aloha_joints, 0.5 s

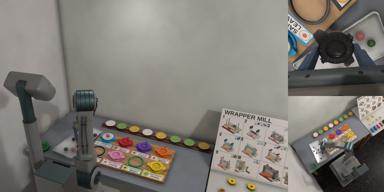R joints -1 6 34 125 -2 47 -16, 367 213 88, 3 5 -100, -80 61 1, 75. Torso joints 481. Base. Camera -743 -559 1071, 84 29 -46, 34 -94 3
[-0.024, 0.097, 0.597, 2.186, -0.041, 0.818, -0.275, 0.68, 0.481, 0.000, 0.000, 0.000]

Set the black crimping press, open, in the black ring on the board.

[0.123, -0.002, 0.470, 2.382, 0.055, 0.719, -0.568, 0.63, 0.481, 0.000, 0.000, 0.000]
